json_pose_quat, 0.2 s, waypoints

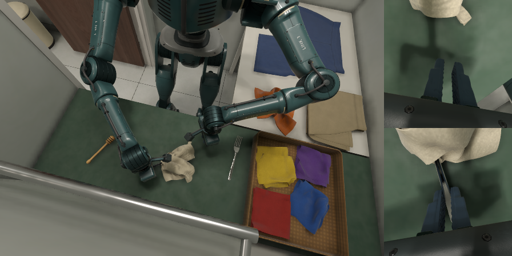R 561 -61 811, -1 2 -100, 84 54 1, 10. L 403 138 822, 1 -1 -100, -91 -42 -1, 13. Base. Camera 638 89 1530, -36 -2 -93, -17 99 5
{"right": {"position": [0.561, -0.061, 0.811], "rotation": [0.008, -0.482, -0.876, -0.008], "gripper": 0.010}, "left": {"position": [0.403, 0.138, 0.822], "rotation": [0.002, 0.842, -0.540, 0.010], "gripper": 0.013}, "base": [0.000, 0.000, 0.000]}

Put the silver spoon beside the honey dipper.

{"right": {"position": [0.555, -0.056, 0.816], "rotation": [-0.002, -0.495, -0.869, -0.003], "gripper": 0.000}, "left": {"position": [0.400, 0.141, 0.822], "rotation": [0.002, 0.842, -0.540, -0.002], "gripper": 0.030}}
